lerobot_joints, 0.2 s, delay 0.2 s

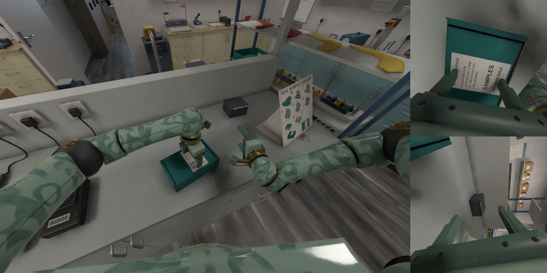R joints 80 47 -124 124 0 -93 48, 489 -188 139, 96 11 -25, 23 14 96, 80. L joints 68 12 -80 88 100 -114 49, 446 17 81, 3 1 -100, -87 -49 -3, 84. Torso joints 399. Base. Head -5 49. Camera 123 -7 574, 66 -5 -75, -8 -100 0
{"right_j1.pos": 79.6, "right_j2.pos": 47.1, "right_j3.pos": -124.4, "right_j4.pos": 123.8, "right_j5.pos": -0.3, "right_j6.pos": -92.8, "right_j7.pos": 48.4, "right_grip.pos": 73, "left_j1.pos": 67.9, "left_j2.pos": 12.5, "left_j3.pos": -79.6, "left_j4.pos": 88.0, "left_j5.pos": 99.9, "left_j6.pos": -114.1, "left_j7.pos": 49.2, "left_grip.pos": 76, "t1.pos": 399.5, "forward.pos": 0.0, "left.pos": 0.0, "turn_left.pos": 0.0, "pan.pos": -4.8, "tilt.pos": 48.7}

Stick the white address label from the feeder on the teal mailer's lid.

{"right_j1.pos": 79.6, "right_j2.pos": 47.0, "right_j3.pos": -124.4, "right_j4.pos": 123.8, "right_j5.pos": -0.3, "right_j6.pos": -92.8, "right_j7.pos": 48.4, "right_grip.pos": 73, "left_j1.pos": 70.5, "left_j2.pos": 26.4, "left_j3.pos": -76.3, "left_j4.pos": 107.1, "left_j5.pos": 107.2, "left_j6.pos": -116.7, "left_j7.pos": 54.8, "left_grip.pos": 79, "t1.pos": 399.6, "forward.pos": 0.0, "left.pos": 0.0, "turn_left.pos": 0.0, "pan.pos": -4.6, "tilt.pos": 48.7}
